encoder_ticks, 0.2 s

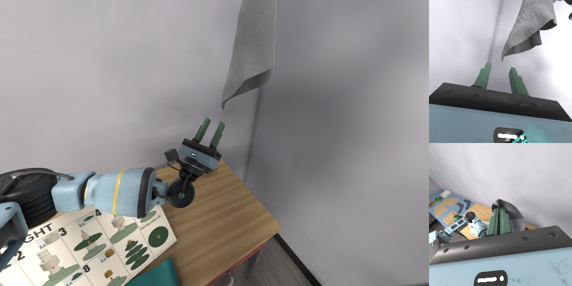R joints 138 33 -63 59 -59 79 -12, 477 -155 1625, 45 82 -36, 88 -48 0, 2. L joints 91 23 -102 109 -63 -68 -53, 493 -44 1256, 61 -49 62, -63 -78 0, 40. Torso joints 508. Base. Head -6 34. Camera 114 -8 1451, 82 -8 -57, -10 -100 0
3617,2421,1333,2715,1375,2951,1908,2,3086,2309,887,3285,1330,1270,1447,40,508,0,0,2048,1984,2440

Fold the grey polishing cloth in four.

3614,2421,1333,2716,1375,2950,1907,0,3107,2285,898,3258,1363,1281,1445,40,508,0,0,2048,1984,2440
